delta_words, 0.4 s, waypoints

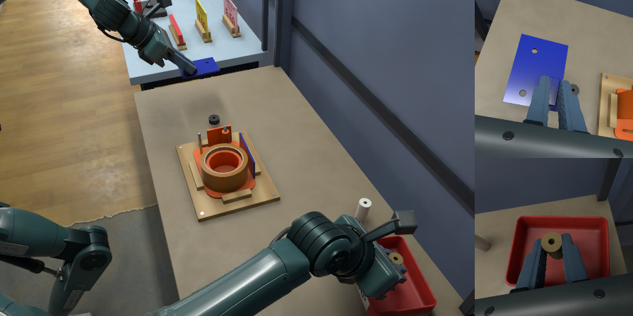R 225 549 323, 67 69 27, 38 -1 -92, 19. L -129 479 813, 65 73 20, 32 -2 -95, 12. Base. Camera 617, -2 69 72, 100 3 0

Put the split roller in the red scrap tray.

R down 23 tipaway 0 close 19 L right 0 close 12 B500500500
